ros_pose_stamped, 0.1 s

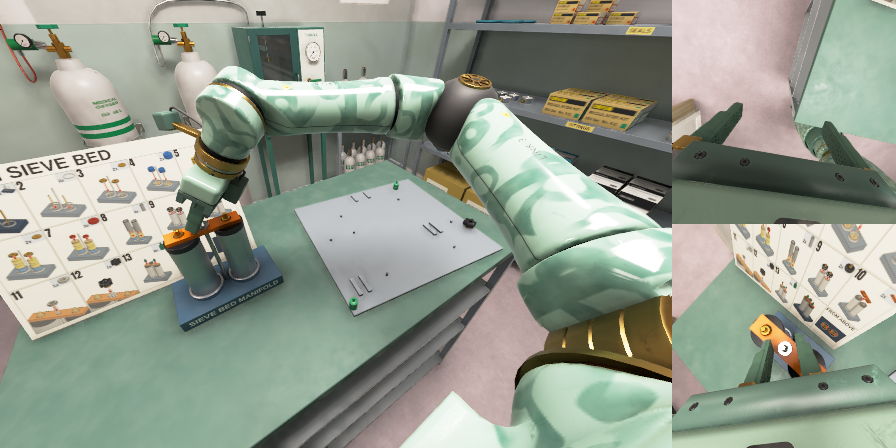R 563 -37 198, 33 44 -84, 80 -60 0, 31. L 409 407 232, 0 0 -100, 0 -100 0, 110. Base. Head -34 40. Camera 162 -48 460, 63 -43 -65, -56 -83 0
right_pose: {position: {x: 0.5631, y: -0.0371, z: 0.1984}, orientation: {x: -0.857, y: -0.429, z: -0.254, w: 0.129}}
right_gripper: {position: 0.0310}
left_pose: {position: {x: 0.4095, y: 0.4067, z: 0.2321}, orientation: {x: 1.000, y: 0.000, z: -0.001, w: 0.000}}
left_gripper: {position: 0.1100}
base: {forward: 0.0000, left: 0.0000, turn_left: 0.000}
head: {pan: -0.598, tilt: 0.701}

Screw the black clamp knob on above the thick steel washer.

right_pose: {position: {x: 0.5566, y: -0.0526, z: 0.2099}, orientation: {x: -0.860, y: -0.425, z: -0.251, w: 0.126}}
left_pose: {position: {x: 0.4093, y: 0.4065, z: 0.2323}, orientation: {x: 1.000, y: 0.000, z: 0.000, w: 0.000}}
base: {forward: 0.0001, left: 0.0001, turn_left: 0.000}
head: {pan: -0.596, tilt: 0.701}
